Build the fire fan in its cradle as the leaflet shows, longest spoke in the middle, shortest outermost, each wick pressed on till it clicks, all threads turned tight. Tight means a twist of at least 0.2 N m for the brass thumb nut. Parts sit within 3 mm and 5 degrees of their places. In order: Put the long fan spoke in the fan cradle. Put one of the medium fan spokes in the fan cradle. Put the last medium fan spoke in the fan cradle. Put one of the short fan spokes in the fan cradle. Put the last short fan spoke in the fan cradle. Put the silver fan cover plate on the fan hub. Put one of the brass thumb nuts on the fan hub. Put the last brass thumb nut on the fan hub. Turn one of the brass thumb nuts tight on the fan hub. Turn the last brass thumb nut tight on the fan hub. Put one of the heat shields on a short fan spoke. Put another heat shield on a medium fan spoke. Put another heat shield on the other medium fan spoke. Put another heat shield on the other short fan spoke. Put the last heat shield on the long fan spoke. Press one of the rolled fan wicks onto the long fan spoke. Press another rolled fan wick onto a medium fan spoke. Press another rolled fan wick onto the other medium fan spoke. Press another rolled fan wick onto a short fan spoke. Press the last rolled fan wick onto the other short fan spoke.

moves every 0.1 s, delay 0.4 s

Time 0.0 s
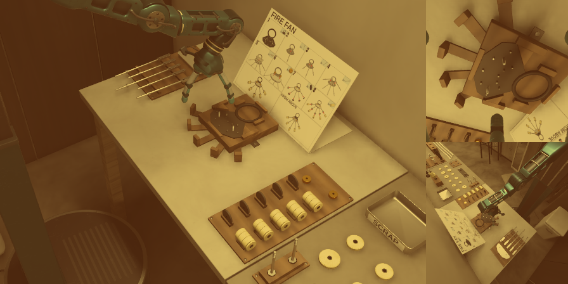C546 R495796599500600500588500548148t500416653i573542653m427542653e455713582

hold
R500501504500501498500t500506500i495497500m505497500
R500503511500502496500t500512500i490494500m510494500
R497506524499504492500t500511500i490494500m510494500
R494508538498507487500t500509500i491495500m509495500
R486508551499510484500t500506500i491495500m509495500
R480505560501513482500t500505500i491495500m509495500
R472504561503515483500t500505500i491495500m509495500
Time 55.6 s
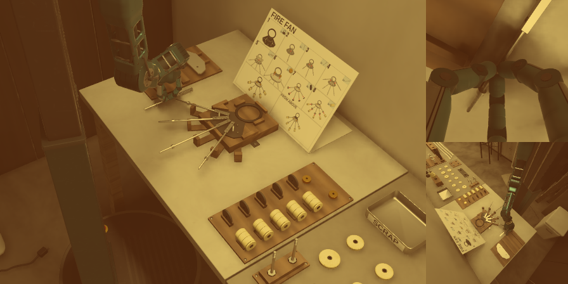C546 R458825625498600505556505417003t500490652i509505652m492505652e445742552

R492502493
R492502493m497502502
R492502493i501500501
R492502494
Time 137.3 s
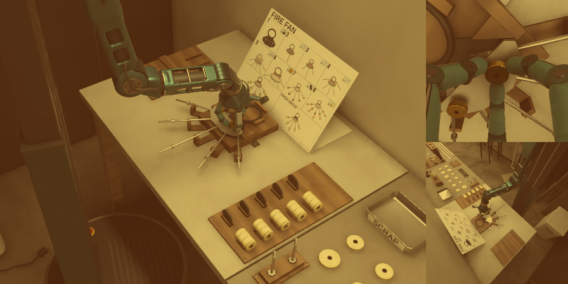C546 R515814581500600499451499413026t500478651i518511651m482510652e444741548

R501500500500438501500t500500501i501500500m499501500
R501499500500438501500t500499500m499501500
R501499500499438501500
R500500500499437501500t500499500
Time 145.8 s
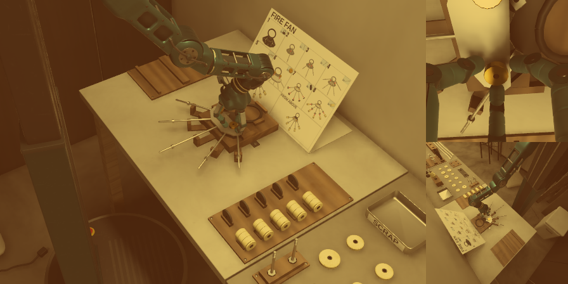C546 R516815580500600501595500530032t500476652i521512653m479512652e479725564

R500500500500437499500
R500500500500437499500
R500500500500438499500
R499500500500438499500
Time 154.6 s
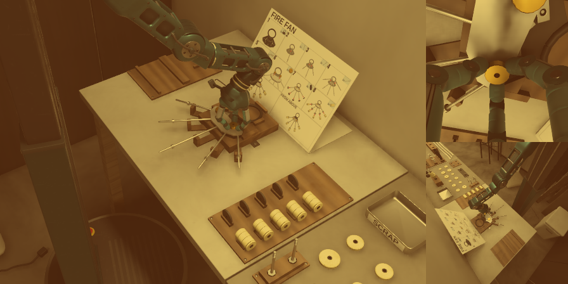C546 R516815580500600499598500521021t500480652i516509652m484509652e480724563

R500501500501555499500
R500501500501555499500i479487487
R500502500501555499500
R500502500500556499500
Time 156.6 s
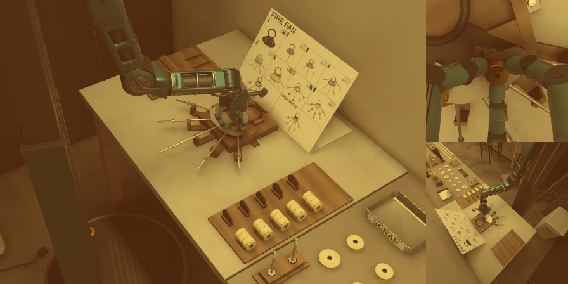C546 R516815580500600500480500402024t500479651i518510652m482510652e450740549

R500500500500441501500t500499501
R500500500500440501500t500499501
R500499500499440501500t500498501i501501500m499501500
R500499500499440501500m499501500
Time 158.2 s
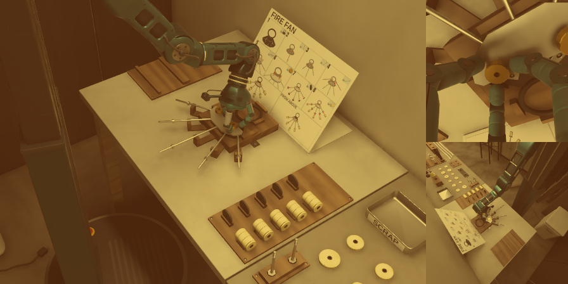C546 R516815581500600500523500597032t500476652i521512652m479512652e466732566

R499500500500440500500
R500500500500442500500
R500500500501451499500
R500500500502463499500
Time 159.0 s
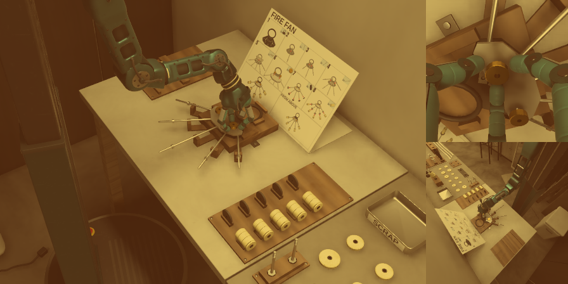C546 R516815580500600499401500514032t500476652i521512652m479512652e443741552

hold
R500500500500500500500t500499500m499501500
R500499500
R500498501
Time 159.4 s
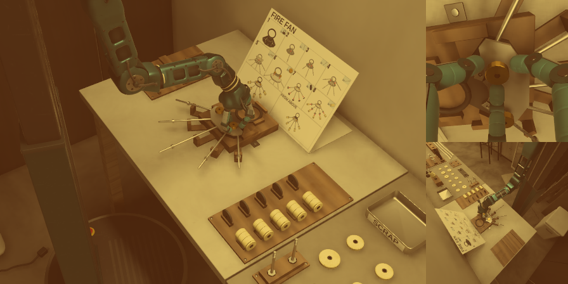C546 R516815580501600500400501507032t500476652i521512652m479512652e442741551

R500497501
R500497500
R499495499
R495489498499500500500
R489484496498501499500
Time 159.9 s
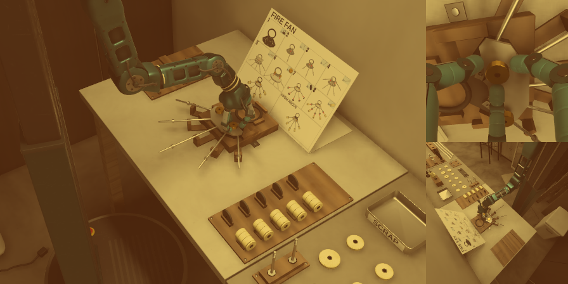C546 R516814580501600500400501507033t500475652i521512652m478513652e442741551

R473486490496502497500
R458492484494502496500
R447497480492503495500
R445500479492503495500
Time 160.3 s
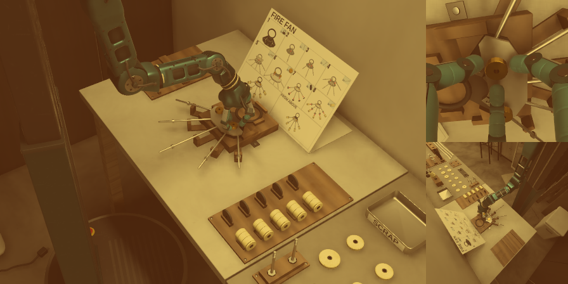C546 R515811580501600499400501507034t500475652i521512652m478513652e439742549

R447503480492503495500
R452507481493503495500
R463515485495502496500
R475522489496502498500
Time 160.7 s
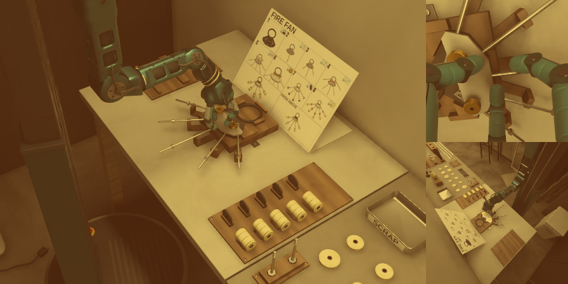C546 R497808573507599490401508511034t500475652i521512652m478513652e423742538

R487524495
R495521499
R499513501500500500500
R500505500
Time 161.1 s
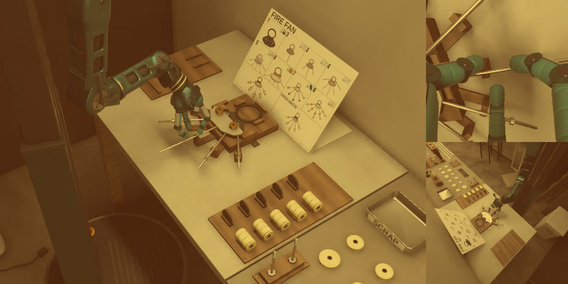C546 R479813566514597481402516513034t500475652i521512652m478513652e419740527

hold
hold
R500500500
hold
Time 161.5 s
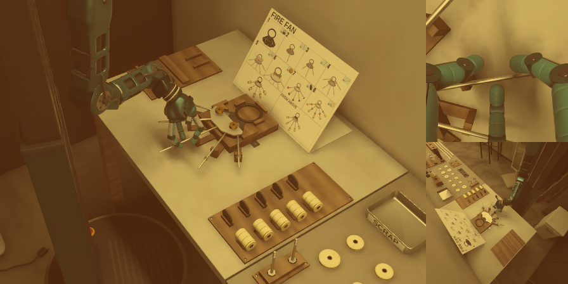C546 R478819565514597480402517514034t500475652i521512652m478513652e420740528

R501500500
R502500498
R502500497
R501500497
hold
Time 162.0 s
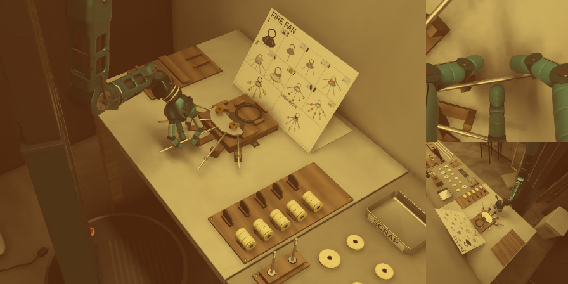C546 R478819565514597480402517514034t500475652i521512652m478513652e420740528

hold
hold
R501500499
hold
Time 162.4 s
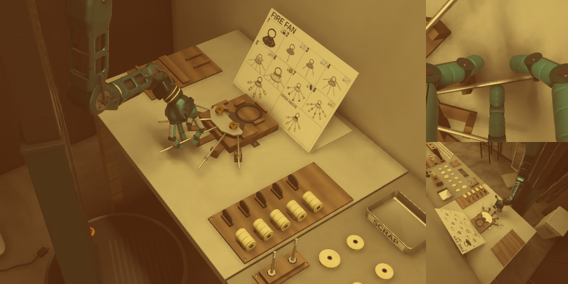C546 R478819564514597480402517514034t500475652i521512652m478513652e419740528

hold
hold
R499499501
R498497503
R497487506500501500500
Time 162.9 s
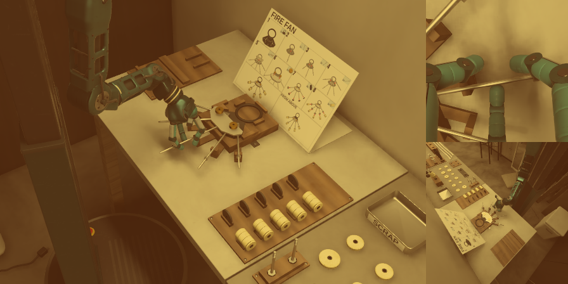C546 R478819564514597480402517513034t500475652i521512652m478513652e419740528

R496478512501503500500
R494478529505511500500
R494485546508520501500
R494492559510527501500
R494497563511530502500
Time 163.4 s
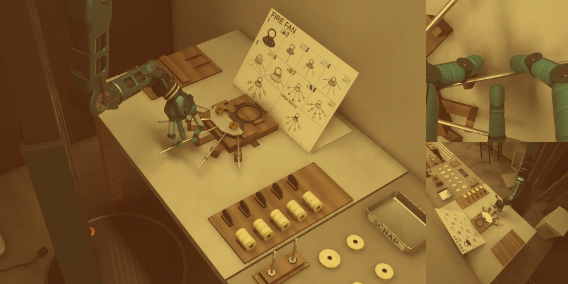C546 R477813568513597480403517517034t500475652i521512652m478513652e420740527

R493500564510531503500
R494503560509529504500
R495510551508525504500
R496517539506520503500
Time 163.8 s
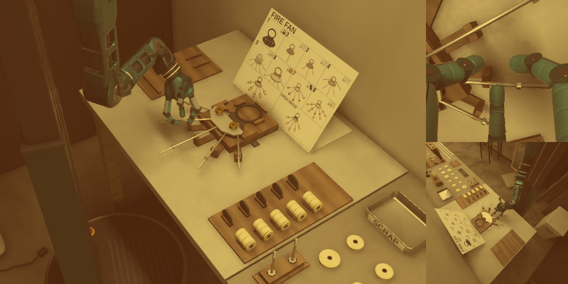C546 R474810591507599491416510554034t500475652i521512652m478513652e430742543

R497522522504511502500
R499522508502504501500
R500515500
hold
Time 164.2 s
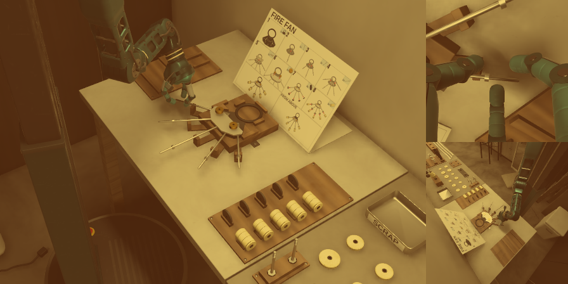C546 R472814610501600499437502577034t500475652i521512652m478513652e438740564

hold
hold
R499500499
R499501498
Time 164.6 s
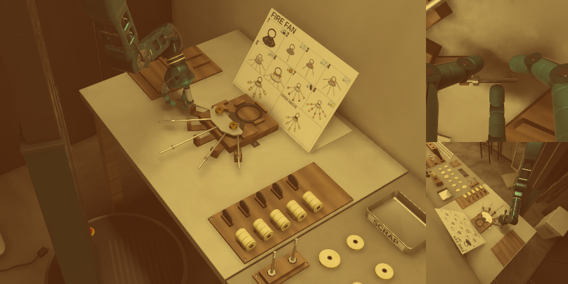C546 R472820612501600501439500580034t500475652i521512652m478513652e439739568

R499500497
R499500497
hold
R500500499
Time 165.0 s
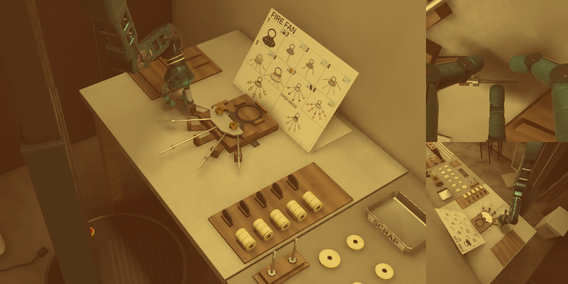C546 R472820612501600501439500580034t500475652i521512652m478513652e439739567

hold
hold
R501499502
R501497503
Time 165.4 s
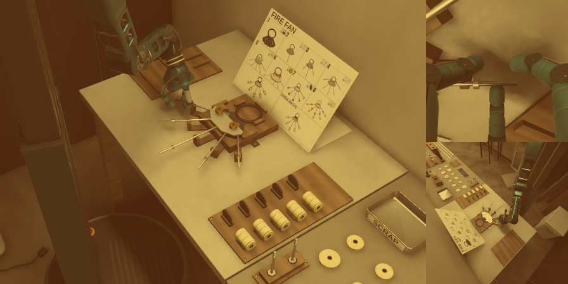C546 R472820611501600501439500579034t500475652i521512652m478513652e439739566

R501487502
R502476499500499500500
R512471491500492500500
R524472482500483501500
R537480473499474501500
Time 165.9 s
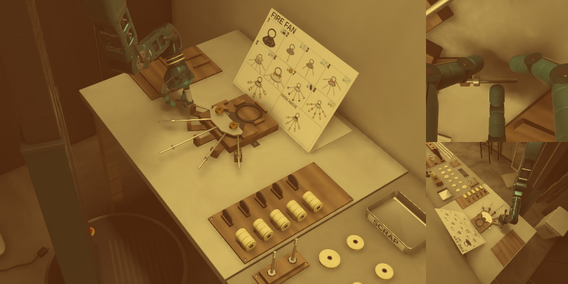C546 R472818612501600501439500580034t500475652i521512652m478513652e439739566

R546489468499469500500
R551496464499466499500
R551499464500464499500
R550501465500465499500
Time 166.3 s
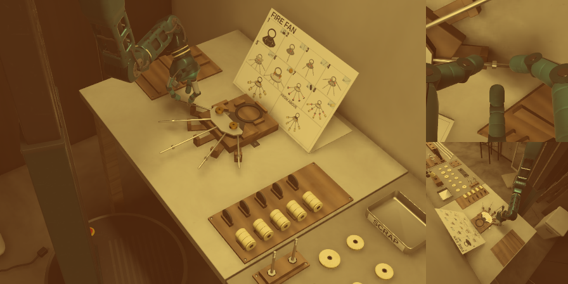C546 R481807605499600501424499565034t500475652i521512652m478513652e437741558

R547504467500467499500
R543509470500471499500
R536513475500475499500
R522519485500485499500
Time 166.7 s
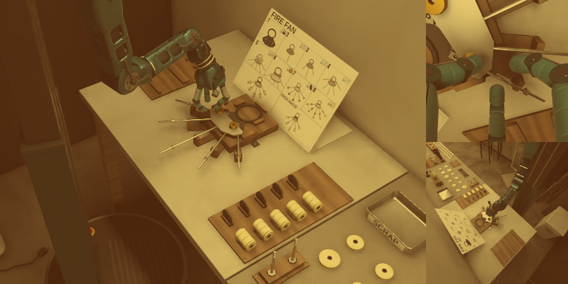C546 R501806591498600500402498521034t500475652i521512652m478513652e436742550

R509521494501494499500
R501515499
hold
R499501501
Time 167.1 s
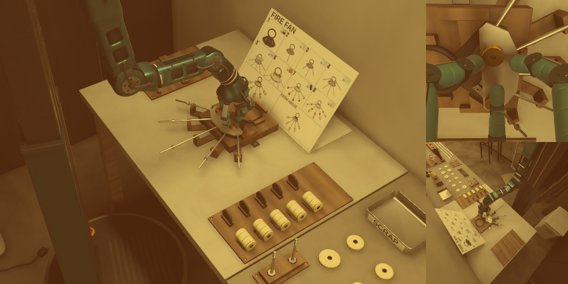C546 R516812580499600499401499487034t500475652i521512652m478513652e440742550

hold
Rt500502500i498499500m502499500
R500500500500503499500t500505500i496498500m507496500
R500500501500507499500m508495500
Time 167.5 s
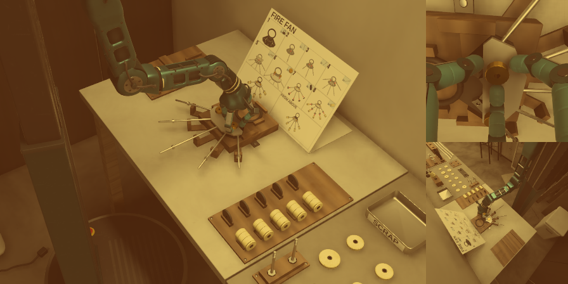C546 R516815580499600500401499486034t500475652i521512652m478513652e441742550

R500500501500514499500t500505500i496498500m504498500
R500500500500522500500t500505500i499499500m504498500
R500501500500531500500t500503500m501499500
R500502500500538500500t500510495i487492493m515491492
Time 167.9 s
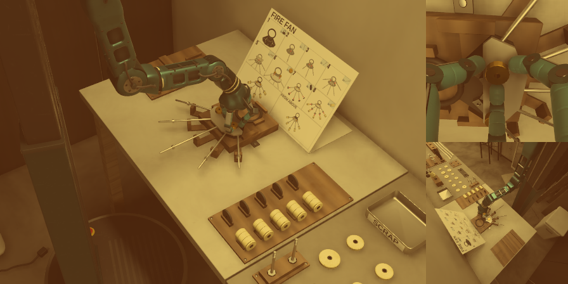C546 R516815581500600500400500493025t500479652i519511652m483510653e441742550

R500503500500541500500t500520488i474485483m527484481
R500503500500541500500t500525485i470483478m532481475
R500502500500541500500
R500502500500541500500t500526484i469482477m533481474
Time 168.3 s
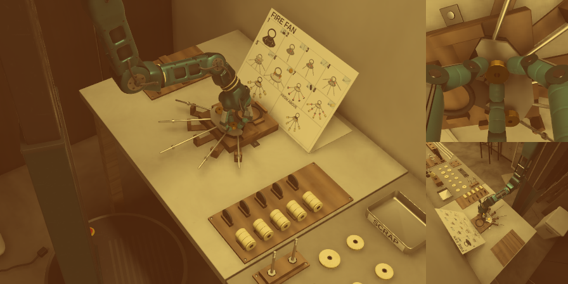C546 R516815581501600500405500531022t500481653i517510652m484509653e444741553

R500502499500542501500t500527484
R500502500500542501500i468482477
R500502500500542501500
R499501500500541501500
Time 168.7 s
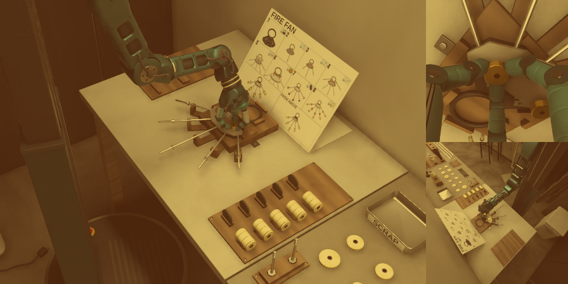C546 R516816581502600500444501583019t500482651i516509651m486508651e452738559

R499502500501541501500
R499502500501541501500
R499501500501542500500
R499501501501542500500
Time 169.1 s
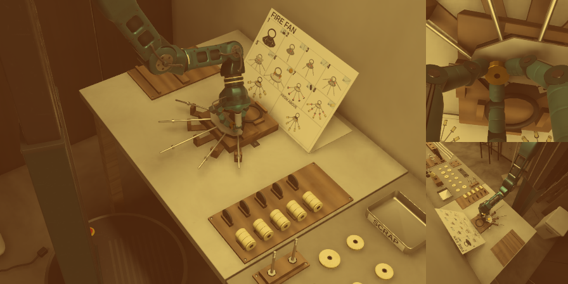C546 R516816581501600499499501600019t500482651i516509651m486508651e462734565

R500502502501542500500
R500502502501542501500
R501502502501542500500
R501502502501540500500
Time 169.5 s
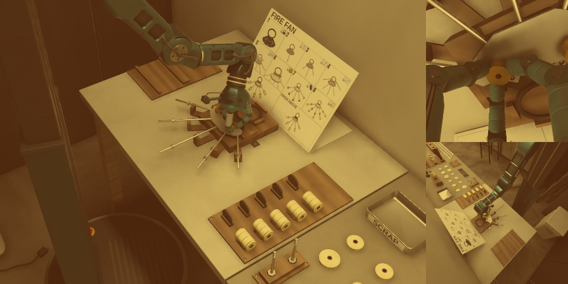C546 R516816580501600499548500588018t500484651i517510651m486508651e472728568

R501502502501532500500
R501501503501522500500
R501500501500498500500t500524485i466481475
hold
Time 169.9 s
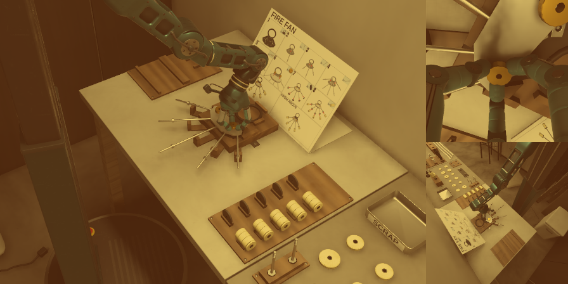C546 R515816580500600499590500543018t500484651i517510651m486508651e480723566

R501501501
hold
hold
R501501501500515500500t500523486i466481475m533482474
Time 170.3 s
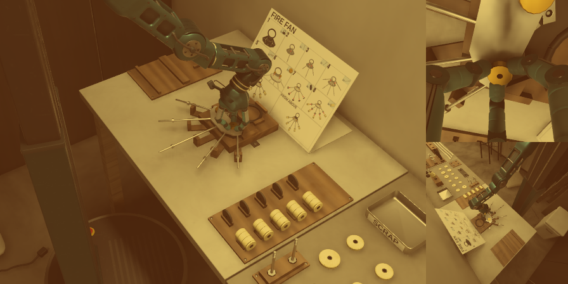C546 R515816580500600499591501542018t500484651i518510651m486508651e480723566

R501501501500527500500i465481475m533482474
R501501501500523499500i465482475m533483474
R501501501500511499500i465481475m534483474
Ri465482475m534483474
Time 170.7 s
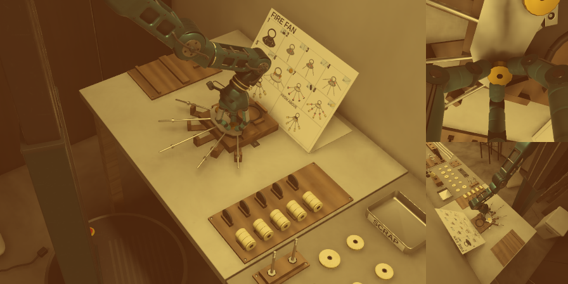C546 R515816580499600499595501530018t500484651i518510652m486508651e480723565

R502501500i466482474m535482473
R502501500500504500500i466482475m535482473
R502501500500516500500i466482475m535483473
R502501500500527499500i466483475m535483473
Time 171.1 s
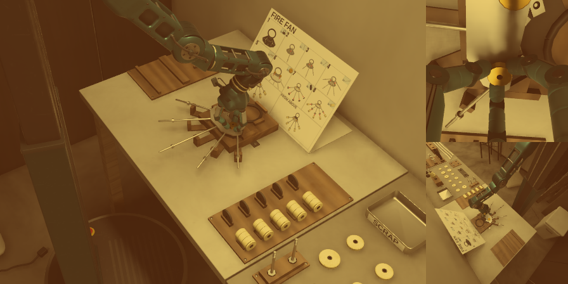C546 R515816580500600499598500517019t500484651i517510651m485509652e480724563

R501501498500522499500i466483475m536482473
R501501498501511500500i467484475m537482472
Rt500525485i467484476m535483473
Rt500526484i467484476m534483473
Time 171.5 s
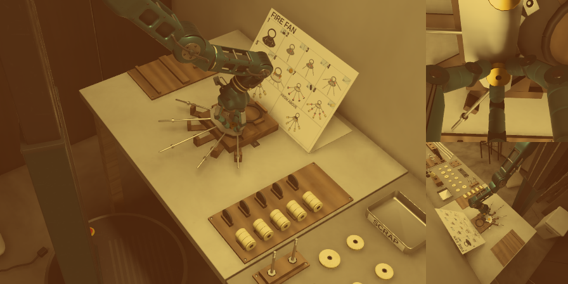C546 R515816581500600498600500500019t500484651i516509651m484509652e479725562

R498501499500503500500t500527484i468484476m534484473
R498501499500515499500i468484476m534483473
R498501499500526499500i468484476m534483473
R498501499500522500500i468485477m534483474
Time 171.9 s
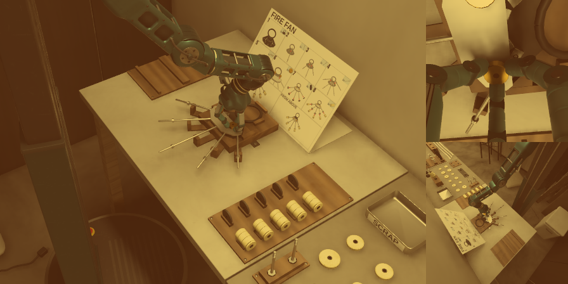C546 R516816580500600499600500491018t500481651i515509651m486508651e479725561

Ri468484477m533483474
Ri468484476m533484474
Ri468484476m533483474
R499501501500504499500i468484476m533483474
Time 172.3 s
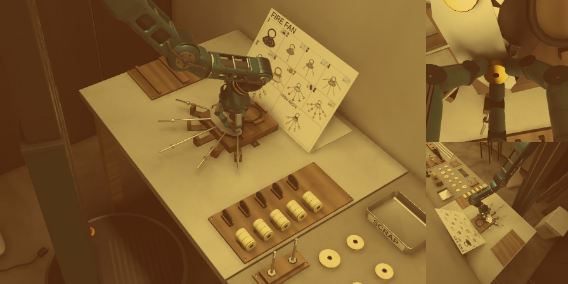C546 R516816580500600499595500468018t500481651i515509651m486508651e476728558

R499501500500516499500i468484476m533483474
R499501500500527499500i468484476m533483474
R499501501501522499500i467483475m532483474
R502501501501511499500t500524486i465482475m531484476
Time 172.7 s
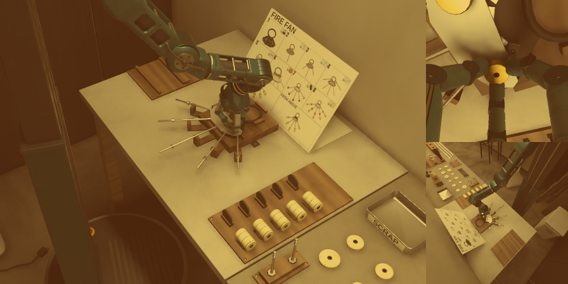C546 R516816580500600499594500465018t500481651i516509651m486508651e476728558

R503501501i464481474m531484475
R503501501500502500500i464481474m531485475
Ri464481474m531485475
Ri464481474m532485475
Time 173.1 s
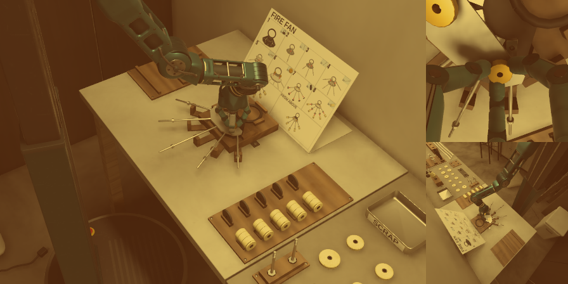C546 R515816580500600499582500443018t500484650i519511652m488507651e471731555

Rt500518490i471485482m525488483
R503500501t500506497i489494495m509496495
Rt500499500i500500501m499500500
R503499501t500499500i501500500
R503497501t500499500i501501500m499501500
R502489502501496499500t500499499i502501499m499501499
R502482505503488498500t500498499i502501499m498501499
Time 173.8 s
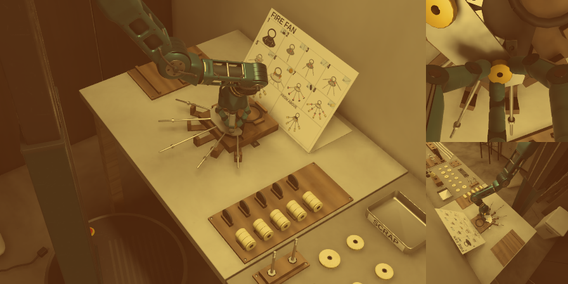C546 R515816580500600499582500443019t500483651i519511652m487508651e471731555

R501483510505473496500i502501500
R501489515506460493500t500497501i500500501m495503501
R502494518506452491500t500497502
R502496519506450489500t500497502m496503502
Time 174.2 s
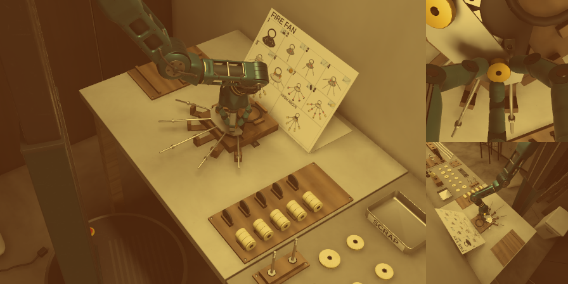C546 R516812581501600501586499449025t500480651i521512652m485509651e470732555

R502497519505450488500t500497501
R500498519504451487500m498501501
R499497518503451486500
R496497517502451486500i501500500
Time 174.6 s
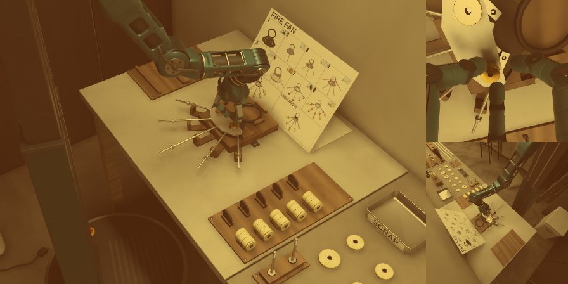C546 R517808588509599513599489508031t500477652i522512653m480512652e469732559

R493498515502451488500
R490498513501450490500
R488499511499450492500
R487500509498451492500
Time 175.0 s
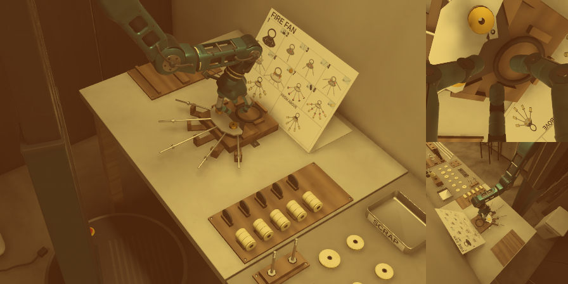C546 R517807595514596525573473562033t500475652i521512653m479512653e463734562

R487501507498451492500
R487501505497451492500
R489502502495451490500
R492502499493451488500
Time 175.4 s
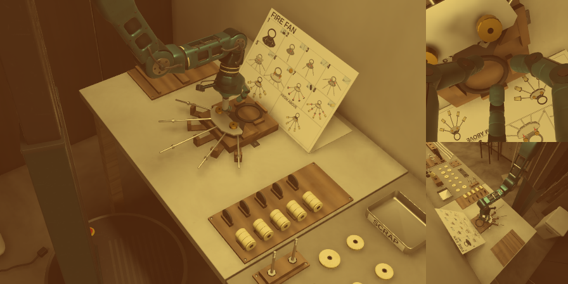C546 R513806600506594533511467594034t500475652i522513653m478512653e455737561

R494502497492451487500
R496502496491451488500
R496503495491450489500
R496504495491450491500
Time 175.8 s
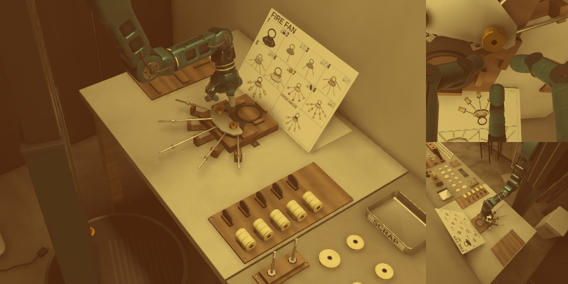C546 R507807601496596526437477574034t500475652i522513653m478512653e447740558

R496506495491451493500
R498507496491455495500
R498512497493468497500
R499515498496481498500
